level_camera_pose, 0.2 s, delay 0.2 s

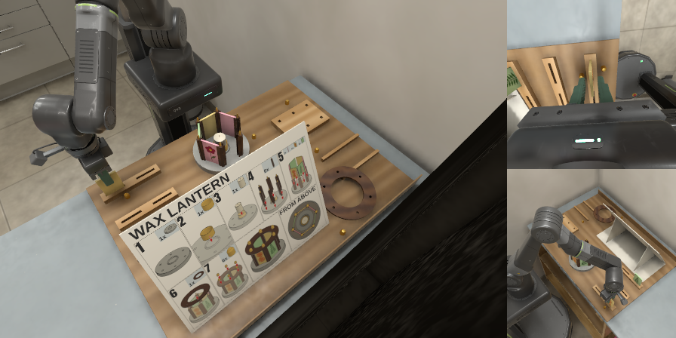R -373 663 423, 0 100 0, -61 0 79, 23. Base. Camera 760, 1 83 56, 100 -1 0
R407666356500600500439500579023 B500500500

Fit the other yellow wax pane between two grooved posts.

R407667356500600500439500579023
